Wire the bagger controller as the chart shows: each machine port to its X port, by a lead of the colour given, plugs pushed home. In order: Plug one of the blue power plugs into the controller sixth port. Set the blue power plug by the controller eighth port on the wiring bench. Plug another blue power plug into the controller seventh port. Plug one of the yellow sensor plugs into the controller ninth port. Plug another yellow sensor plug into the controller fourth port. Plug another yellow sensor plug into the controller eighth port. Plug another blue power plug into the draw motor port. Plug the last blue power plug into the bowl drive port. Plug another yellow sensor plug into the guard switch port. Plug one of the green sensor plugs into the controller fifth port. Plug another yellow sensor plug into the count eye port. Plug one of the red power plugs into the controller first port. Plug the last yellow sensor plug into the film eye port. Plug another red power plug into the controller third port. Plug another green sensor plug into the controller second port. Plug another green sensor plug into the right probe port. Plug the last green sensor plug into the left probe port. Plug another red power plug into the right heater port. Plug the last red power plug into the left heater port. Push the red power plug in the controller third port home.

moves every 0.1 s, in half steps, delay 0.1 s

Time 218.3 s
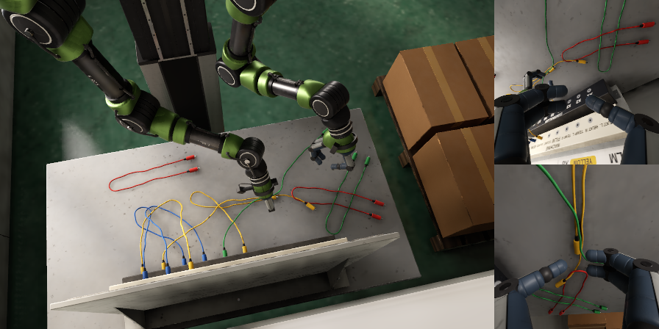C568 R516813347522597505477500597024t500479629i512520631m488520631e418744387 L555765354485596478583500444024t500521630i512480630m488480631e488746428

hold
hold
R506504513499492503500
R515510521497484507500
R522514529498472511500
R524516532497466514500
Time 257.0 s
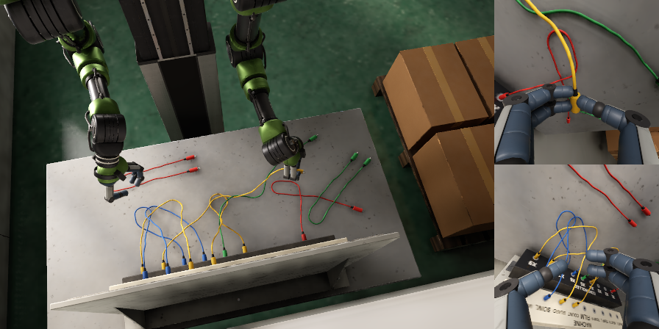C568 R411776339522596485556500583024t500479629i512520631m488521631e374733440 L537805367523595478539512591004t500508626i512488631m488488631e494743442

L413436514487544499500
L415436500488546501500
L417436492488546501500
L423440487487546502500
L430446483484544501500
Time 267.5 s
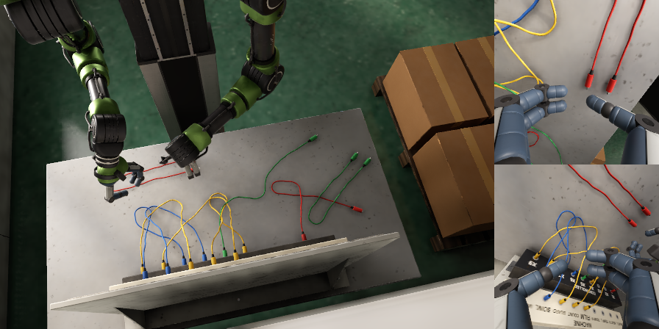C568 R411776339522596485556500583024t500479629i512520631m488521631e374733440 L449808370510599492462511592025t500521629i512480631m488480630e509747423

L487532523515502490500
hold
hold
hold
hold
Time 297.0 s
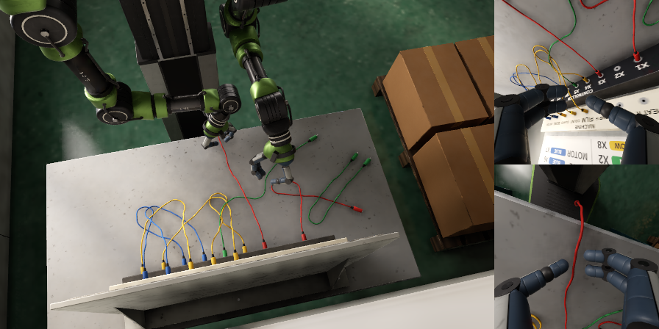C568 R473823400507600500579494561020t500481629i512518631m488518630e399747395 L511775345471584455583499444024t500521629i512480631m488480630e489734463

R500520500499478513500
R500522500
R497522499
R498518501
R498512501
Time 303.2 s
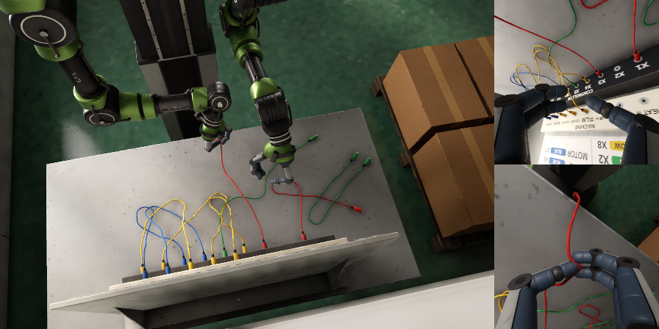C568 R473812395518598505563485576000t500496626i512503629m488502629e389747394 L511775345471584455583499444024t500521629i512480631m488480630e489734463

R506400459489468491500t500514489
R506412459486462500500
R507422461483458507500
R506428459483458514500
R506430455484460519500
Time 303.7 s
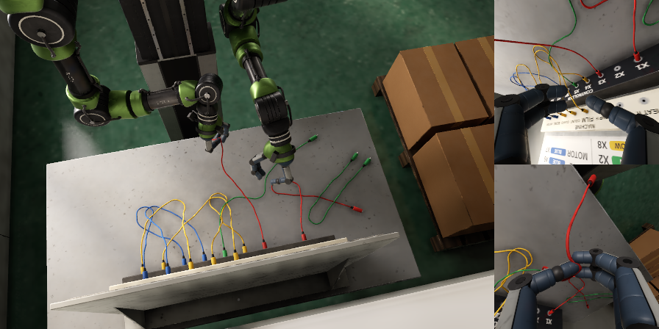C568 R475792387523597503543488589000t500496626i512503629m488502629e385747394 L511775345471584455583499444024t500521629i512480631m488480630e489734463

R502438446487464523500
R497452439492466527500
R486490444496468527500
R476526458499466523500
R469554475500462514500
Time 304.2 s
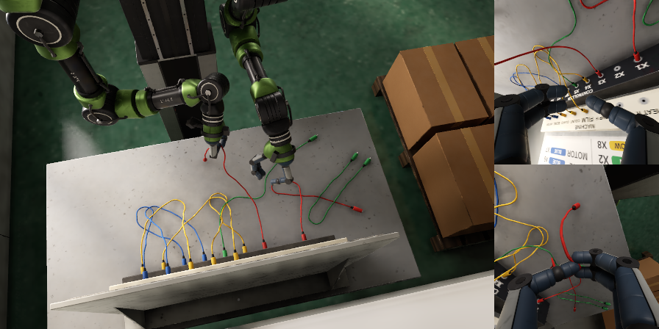C568 R475781376507600499519499598000t500496626i512502629m488502629e391747395 L511775345471584455583499444024t500521629i512480631m488480630e489734463

R466566489500458507500 L498498501
R464570498499454503500
R464574500500454500500
R461584503499456498500
R455594504501464497500
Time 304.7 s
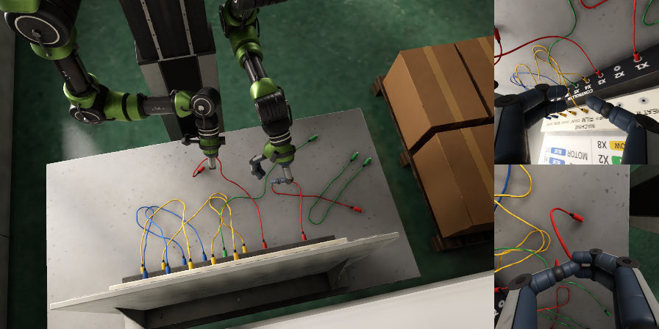C568 R468794373499600500489500599000t500496626i512502629m488502629e381746395 L511775345471584455583499444024t500521629i512480631m488480630e489734463

R447604505499476498500
R443608505
R446598506
R451582502
R460562501502500499500
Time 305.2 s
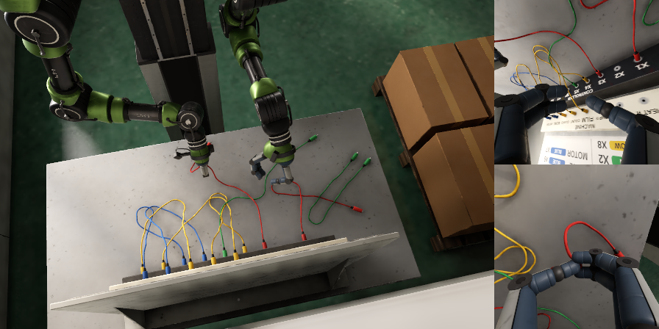C568 R458815373499600500472500596000t500496626i512502629m488502629e369744396 L511775345471584455583499444024t500521629i512480631m488480630e489734463

R466548499
R473534499
R476526497
hold
hold
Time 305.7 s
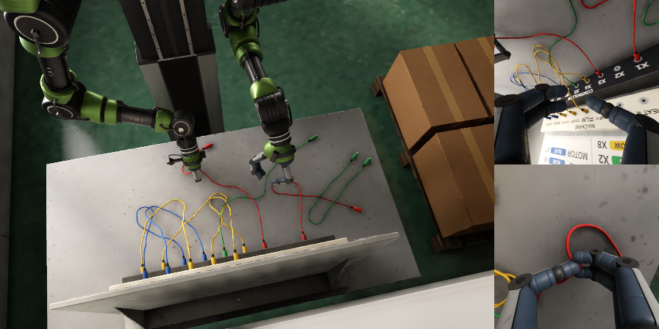C568 R451825373500600501472499596000t500496626i512502629m488502629e364743397 L511775345471584455583499444024t500521629i512480631m488480630e489734463

hold
hold
R501500502i500488492m500488492
R502500503t500506495i500495496m500495496
R503500505t500491501i500510500m500510500
R503500505t500481503i500517501m500520501
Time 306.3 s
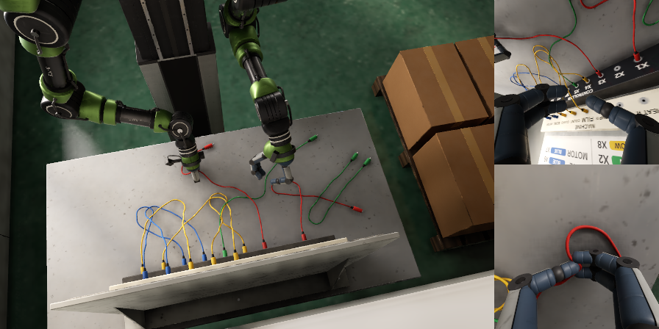C568 R450826373500600500472500596000t500495626i512503629m488502629e364742397 L511775345471584455583499444024t500521629i512480631m488480630e489734463

R503500505t500478504i500520502m500522502
R503500505i500516502
Rt500494501i500508501m500506501
R502498503t500499500
R502492503
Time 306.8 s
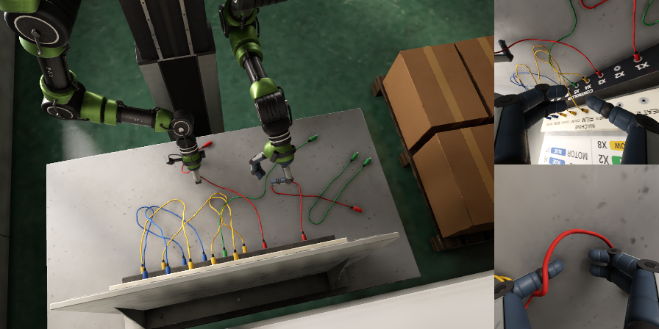C568 R451826374500600500472500596033t500474629i512524631m488524631e364743397 L511775345471584455583499444024t500521629i512480631m488480630e489734463

R502482503t500501500
R503468505
R503456505
R503442505
R501438502
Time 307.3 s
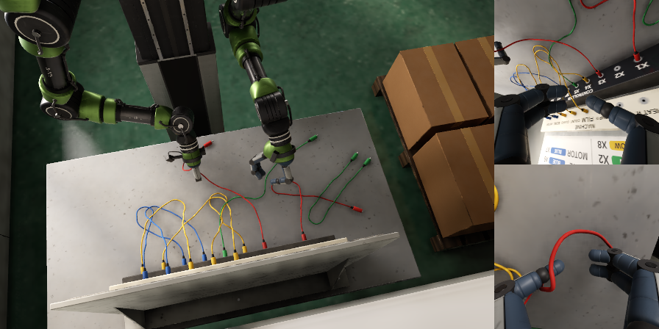C568 R451821375500600500472500596032t500475629i512524631m488524631e364742396 L511775345471584455583499444024t500521629i512480631m488480630e489734463

R500452500
R500474500
hold
hold
hold
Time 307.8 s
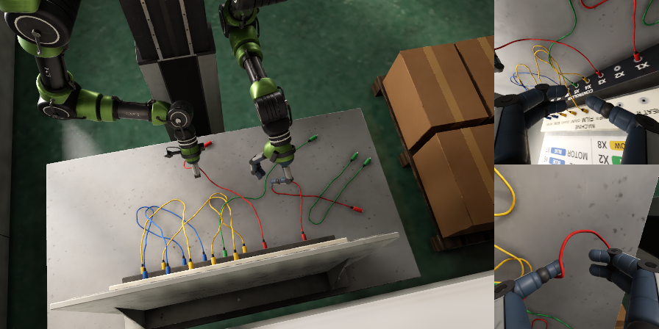C568 R451814375500600501472500596032t500475629i512524631m488524631e362742396 L511775345471584455583499444024t500521629i512480631m488480630e489734463

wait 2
R501510494t500496500i500504500m500504500
R502520489
R504530481
R505534475
R506534469
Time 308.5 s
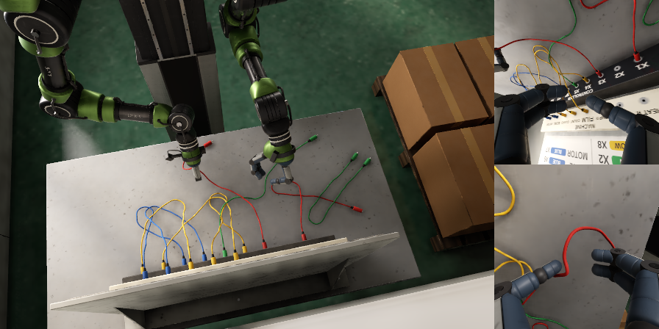C568 R452817373500600501472499596039t500471629i512528631m488528631e363742397 L511775345471584455583499444024t500521629i512480631m488480630e489734463

R507528468
R506518469
R504506473
R504492481
R503480486
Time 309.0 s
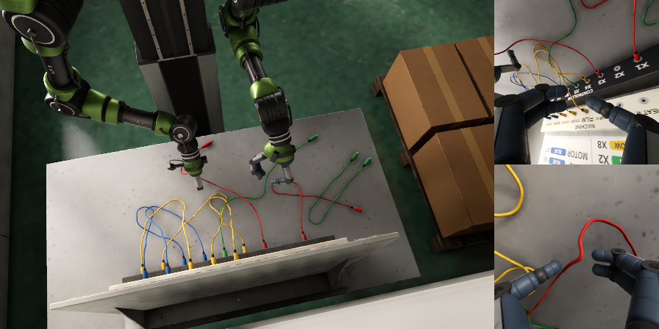C568 R453821367500600501472499596040t500471629i512528631m488528631e366743400 L511775345471584455583499444024t500521629i512480631m488480630e489734463

R503462493
R501452497
R500460500
hold
R498492501
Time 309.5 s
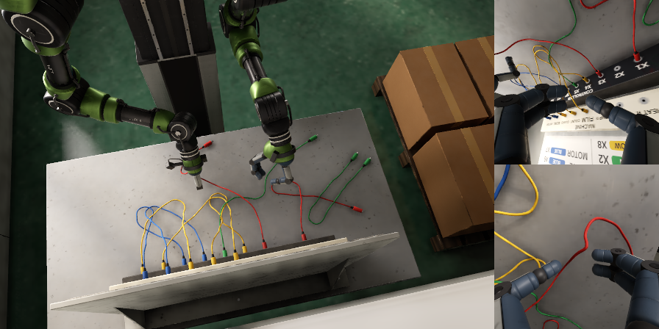C568 R453814365500600501472500596040t500471629i512528631m488528631e366743401 L511775345471584455583499444024t500521629i512480631m488480630e489734463

hold
hold
hold
R487486492500502500500t500505500i500495500m500495500 L517506508502498499500
R472474480499504498500 L536514514504492499500
R451456468501510494500t500505500i500495500m500495500 L554520521508480497500
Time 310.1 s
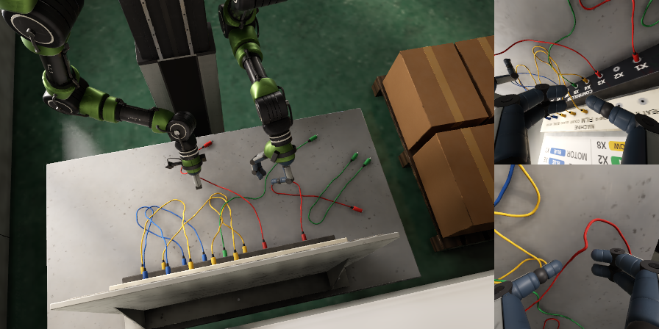C568 R452813365500600501473500596035t500473629i512526631m488526631e365743401 L513775346471585455583499445024t500521629i512480631m488480630e488734463

R437444458502516489500t500502500i500498500m500498500 L559522523512468497500
R423430448503524486500t500505498i500496499m500496499 L555520523515458497500
R414422442501528484500t500502500i500497500m500497500 L551518521517454496500
R412420442500530483500t500506497i500495498m500495498 L547516519518452498500
R413420443500528483500t500499501i500500501m500499500 L547516519518454498500
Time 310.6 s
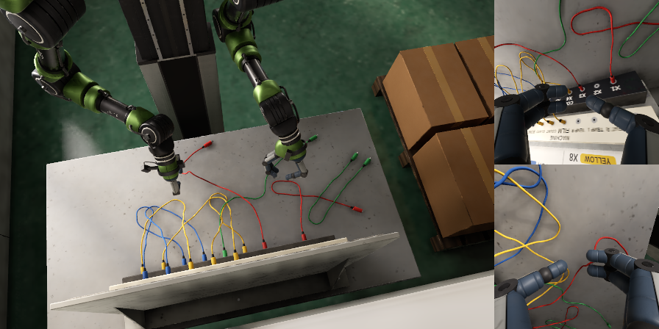C568 R438800355509600502487499599024t500479628i512520630m488520630e358738414 L524780350483589457594502467024t500521629i512480631m488480630e485735460

R417424446499528484500t500499501i500500501 L547516516517454500500
R419426446498526487500t500498502i500501501 L547516516516454501500
R421430448498526487500 L546516517517452503500
R422432447498526487500 L545516516517452503500
R426434449497522488500 L545516516515452504500
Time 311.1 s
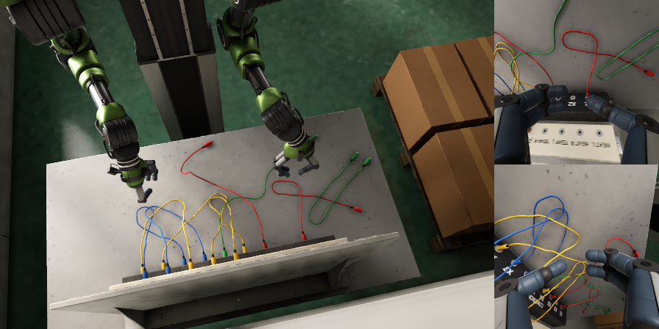C568 R421784344521598499506500600024t500479629i512520631m488519630e369734437 L534783354496593465600505501024t500521629i512480631m488480630e488738454

R432440454497516492500 L545516516513452505500
R452458470 L547516516512452507500
R474478484499504498500 L546516517512452507500
L546516517510452508500
L545516516510454508500
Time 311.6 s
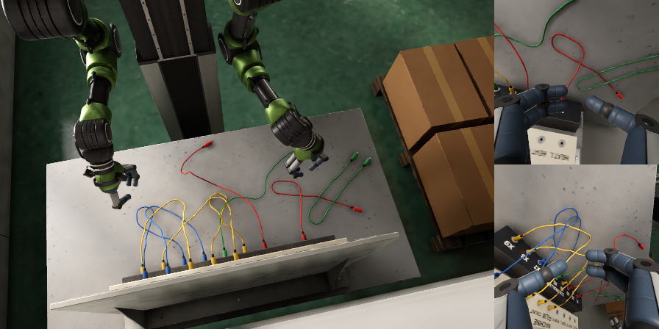C568 R411775337525597496515500599024t500479629i512520631m488519630e387735441 L543787357502596473593508535024t500521629i512480631m488480630e489742445

L546516517508452509500
L546516517507452510500
L547516519506452508500
L548516518503452508500
L547518519503452508500
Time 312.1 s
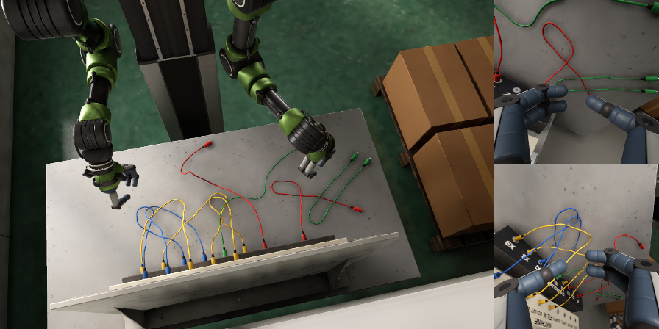C568 R411775337525597496515501599024t500479629i512520631m488519630e388735441 L553790361504598478575511565024t500521629i512480631m488480630e491745434

L547516519502452506500
L546516517501450504500
L547516519499450506500
L547516519498450504500
L547516519498452504500
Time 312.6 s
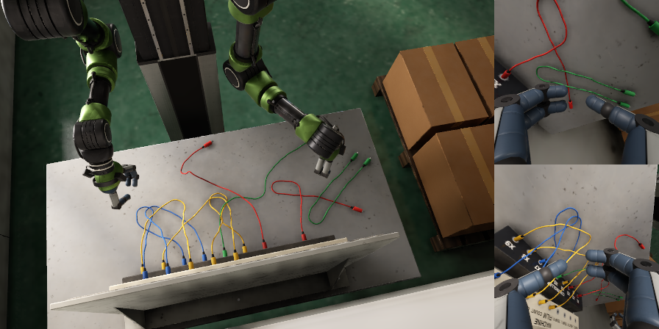C568 R411775337525597496515501599024t500479629i512520631m488519630e388735441 L563794365507598480547514587024t500521629i512480631m488480630e494747426

L545516520497452502500
L547516519496452501500
L545518520494450499500
L547518519494452495500
L546518522493452493500
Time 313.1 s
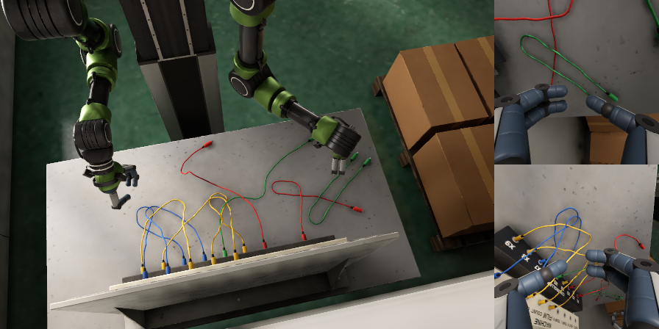C568 R411775337525597496515501599024t500479629i512520631m488519630e388735441 L573797368513597480514518597024t500521629i512480631m488480630e499747419

L547518519492452491500
L547516519492452491500
L545516520492452491500
L545516520493452490500
L545516520493452490500
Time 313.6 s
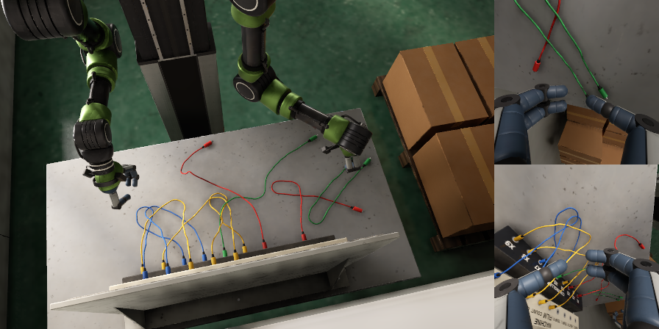C568 R411775337525597496515501599024t500479629i512520631m488519630e388735441 L583801372525595481482523595024t500521629i512480631m488480630e502747416

L544518518493452490500
L544516518493452490500
L546516517496452491500
L547518519497452492500
L552522520499452496500
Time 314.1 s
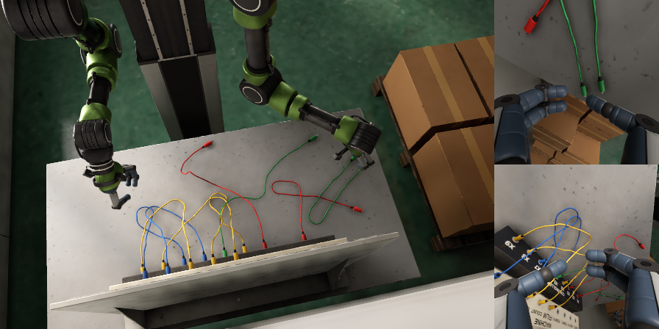C568 R411775337525597496515501599024t500479629i512520631m488519630e388735441 L593805376537592488452530583024t500521629i512480631m488480630e507747413

L555528520502456499500
L551536518506464505500
L539540514508474509500
L524530510
L511516505503494505500
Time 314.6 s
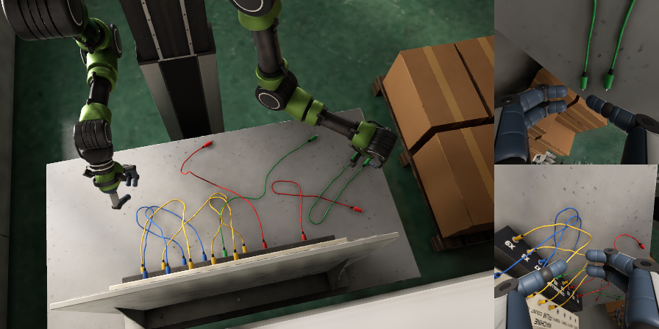C568 R411775337525597496515501599024t500479629i512520631m488519630e388735441 L603812380537593501431526568024t500521629i512480631m488480630e518746408

hold
hold
hold
hold
hold
L500512500505500507500
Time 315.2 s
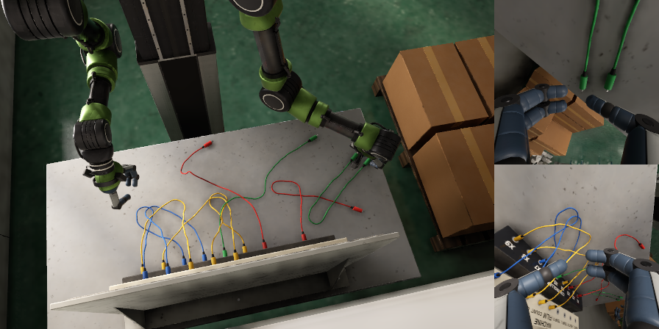C568 R411775337525597496515501599024t500479629i512520631m488519630e388735441 L604813380535594503430525567024t500521629i512480631m488480630e521745406

L503526501509500513500
L506540501514498520500
L506548501517498525500
L503546501518496526500
L502540499516494523500
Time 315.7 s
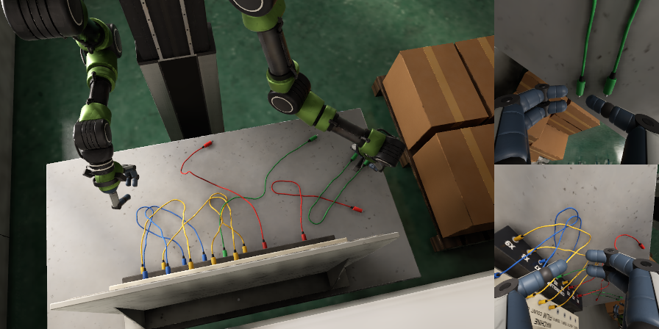C568 R411775337525597496515501599024t500479629i512520631m488519630e388735441 L605819380526596509428513568024t500521629i512480631m488480630e529743402

L500532500511494516500
L498526501
L497520502
L497514502
L498508501
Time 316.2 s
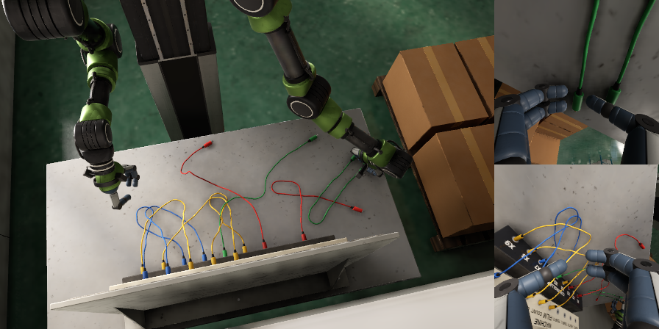C568 R411775336525597496515501599024t500479629i512520631m488519630e388735441 L605827380515597517425500566024t500521629i512480631m488480630e540737396

hold
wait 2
Lt500496500i500503501m500504500
Li500504501
Lt500496500m500505500
L497502502t500496500i500504501m500505500
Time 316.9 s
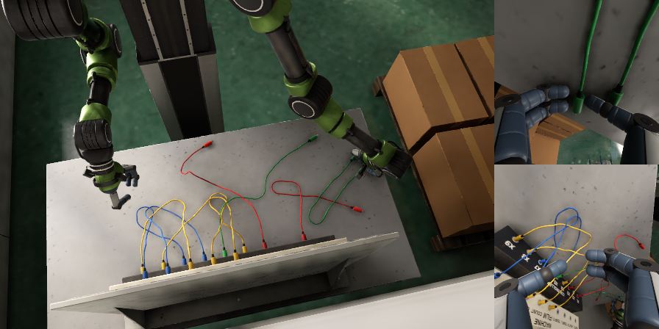C568 R411775337525597496515501599024t500479629i512520631m488519630e388735441 L605828380515597517425500566019t500518629i512483629m488483630e541737395

Lt500496500i500504501m500505500
Lt500496500m500505500
Lt500496500i500504501m500505500
Lt500501501m500499500
Li500501501
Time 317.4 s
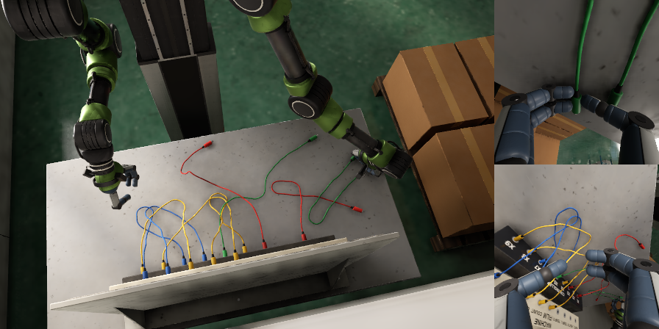C568 R411775337525597496515501599024t500479629i512520631m488519630e388735441 L605828380515597517425500566008t500513629i512488630m488488631e541737395

Lt500497498i500501500m500504498
Lt500492496i500503499m500508497
Lt500489494i500505497m500509496
Li500506497
Lm500509496
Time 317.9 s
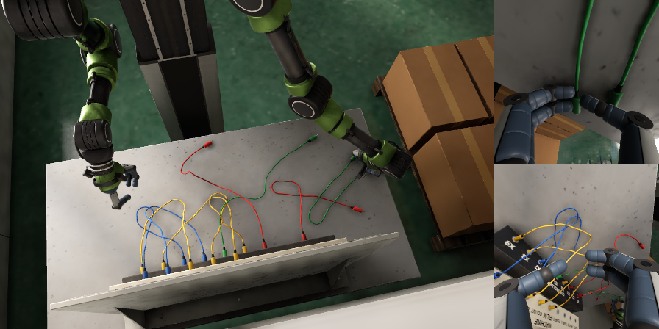C568 R411775337525597496515501599024t500479629i512520631m488519630e388735441 L605828380515597517425500566006t500512628i512489629m488489631e541737395

hold
hold
L497488502497502495500t500487492i500510495m500513493
L496472501493504490500t500484488i500513493m500516491
L496454501489508484500t500484488m500516490
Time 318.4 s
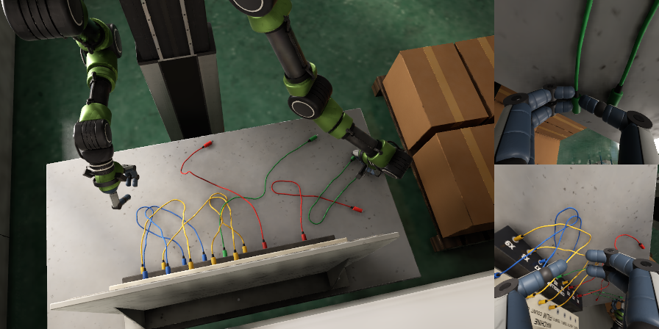C568 R411775337525597496515501599024t500479629i512520631m488519630e388735441 L605828380515597517425500566005t500511628i512489630m488489631e540737396

L491442501486512476500i500514492
L486430500485522474500
L482422498487532475500
L481418496494540480500
L481422496500544486500
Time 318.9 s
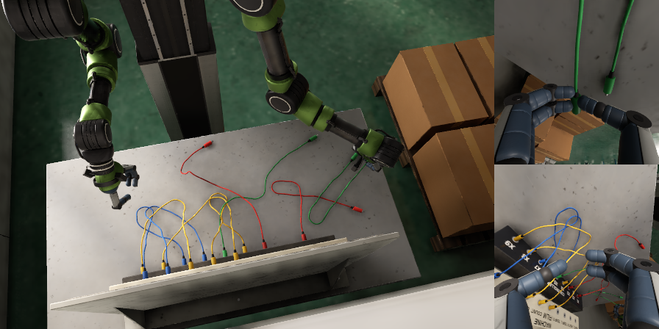C568 R411775337525597496515501599024t500479629i512520631m488519630e388735441 L604816379531595505434517573004t500509626i512489630m488489631e524744404

L481426496505546489500
L478430496510548493500
L474432494511550495500
L467434491512548497500
L457440486512548497500
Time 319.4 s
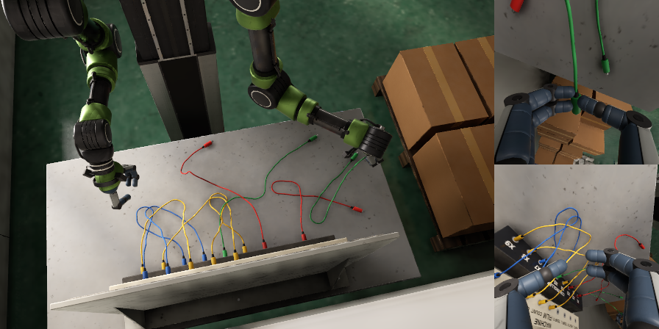C568 R411775337525597496515501599024t500479629i512520631m488519630e388735441 L600801378538592496463519591004t500509626i512489630m488489631e512747410

L448446485513548498500
L439452481512548499500
L430460480511548502500
L424466477511548502500
L420472475511548505500
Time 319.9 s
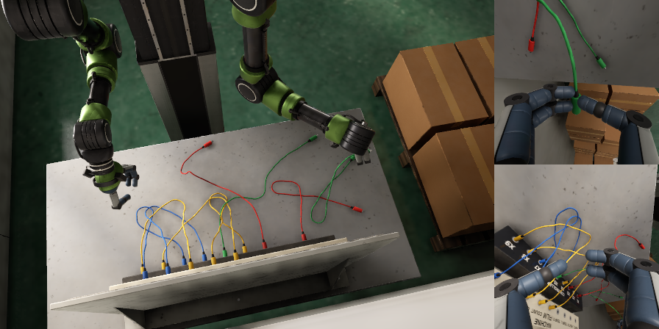C568 R411775337525597496515501599024t500479629i512520631m488519630e388735441 L589790374536593491497511599004t500509626i512489630m488489631e503747416

L416478473511548505500
L413482472512548507500
L410488472510548508500
L408492471511548509500
L409494470511548509500
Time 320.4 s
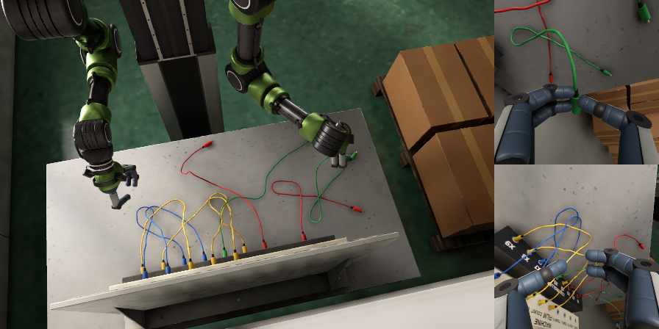C568 R411775337525597496515501599024t500479629i512520631m488519630e388735441 L572785369529595487531503595004t500509626i512489630m488489631e496747424

L409496470511548509500
L410500467511548509500
L410504465511548509500
L415506464507548507500
L419510463505550504500
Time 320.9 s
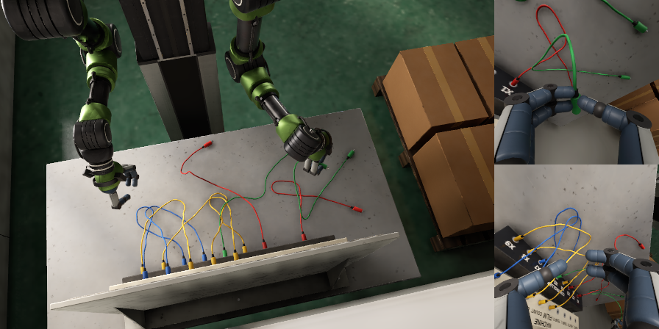C568 R411775337525597496515501599024t500479629i512520631m488519630e388735441 L552785362519597487561498579004t500509626i512489630m488489631e495746432

L425512462502550503500
L428518459501550502500
L435522458501550502500
L441526453501550502500
L448532449499550503500
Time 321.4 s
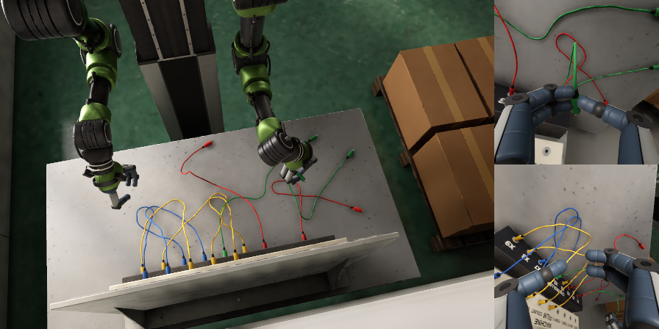C568 R411775337525597496515501599024t500479629i512520631m488519630e388735441 L536788353513598485585497553004t500509626i512489630m488489631e498745436

L454538444499550503500
L464548437498550501500
L471560430500548500500
L481574419500538500500
L488584409500526500500
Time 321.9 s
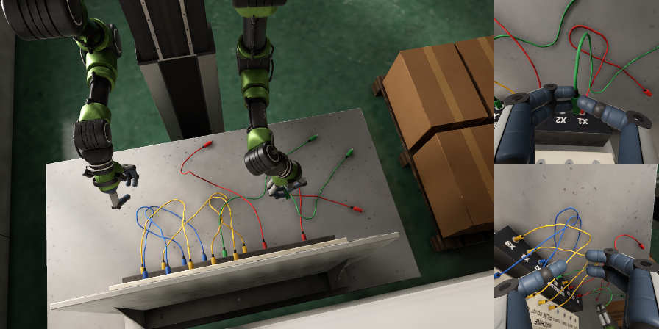C568 R411775337525597496515501599024t500479629i512520631m488519630e388735441 L527796341506598482598497519004t500509626i512489630m488489631e501746434

L495588404
L498582409
L502568421
L503554437
L503540452
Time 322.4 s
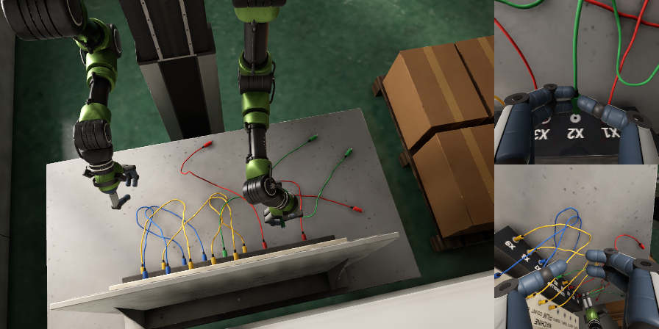C568 R411775336525597496515501599024t500479629i512520631m488519630e388735441 L526814322504598482600497508004t500509626i512489630m488489631e502747416

L504530463
L502518479
hold
hold
L500498500
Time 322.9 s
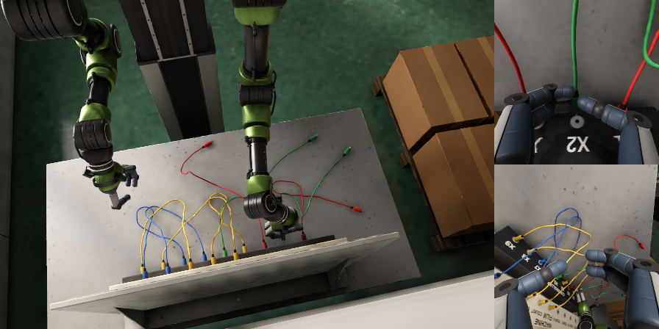C568 R411775336525597496515501599024t500479629i512520631m488519630e388735441 L526820315504598482600497508004t500509626i512489630m488489631e503747408

hold
hold
hold
hold
hold
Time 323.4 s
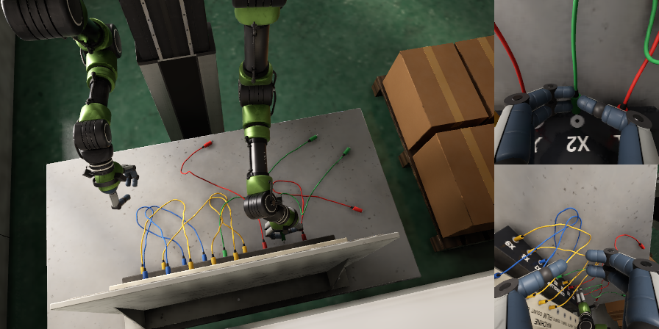C568 R411775337525597496515501599024t500479629i512520631m488519630e388735441 L526820315504598482600497508004t500509626i512489630m488489631e503747408

L500498500
L501498497
L503496493501498502500
L503496491
L503496491
L503498491500498500500
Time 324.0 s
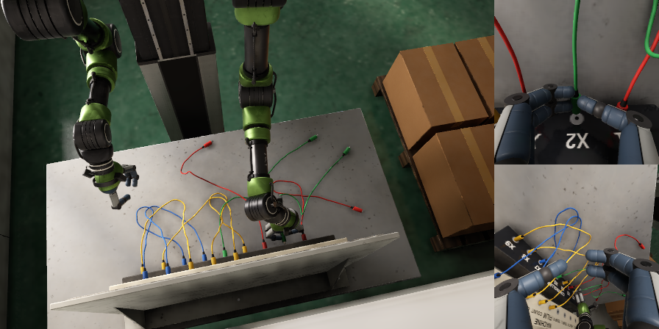C568 R411775336525597496515501599024t500479629i512520631m488519630e388735441 L527820313504598482600498509004t500509626i512489630m488489631e503747406

L502498489
L502498489
L502498489
L503498491
L502496489
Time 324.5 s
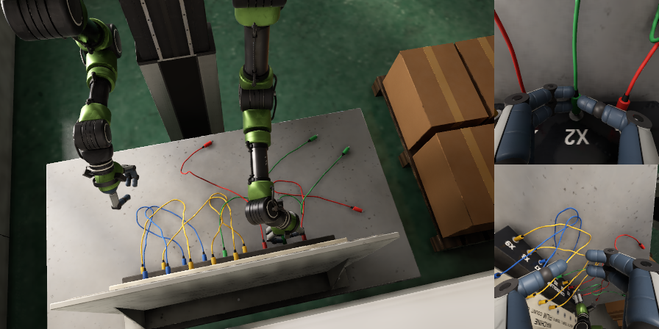C568 R411775336525597496515501599024t500479629i512520631m488519630e388735441 L527819311504598483600498510004t500509626i512489630m488489631e503747403

L503496486
L503496486
hold
hold
hold
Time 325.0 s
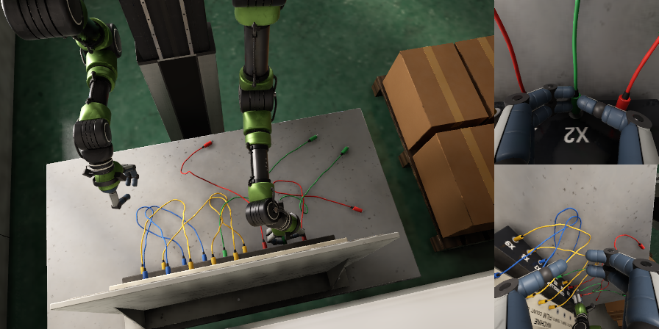C568 R411775337525597496515501599024t500479629i512520631m488519630e388735441 L528819310504598483600498510004t500509626i512489630m488489631e503746402

hold
hold
hold
hold
L501496487
L501494484
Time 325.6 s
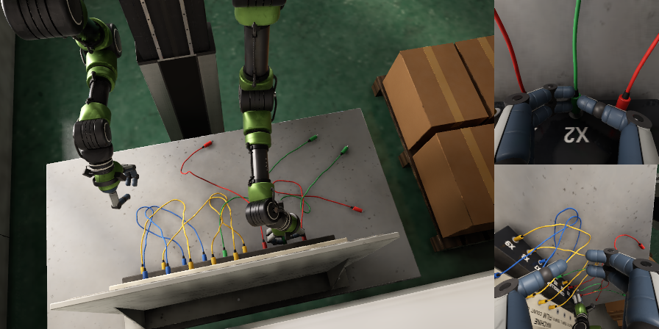C568 R411775337525597495515501599024t500479629i512520631m488519630e388735441 L528819310504598483600498509004t500509626i512489630m488489631e503746402

L502494482
L502494479
L503494476
L505494475
hold
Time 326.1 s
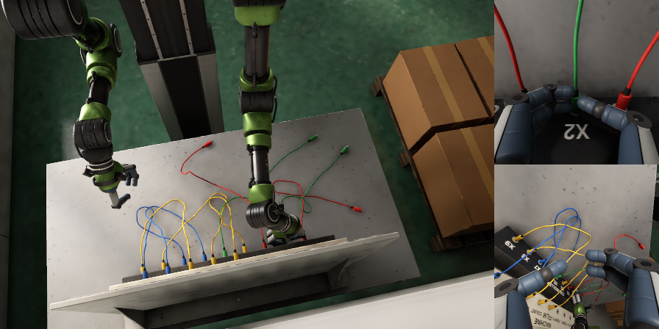C568 R411775337525597495515501599024t500479629i512520631m488519630e388735441 L528819309504599483600498510004t500509626i512489630m488489632e503746400

hold
hold
hold
L502494492
L498494501t500491494i500508495m500511493
Lt500502500i500499499m500500497
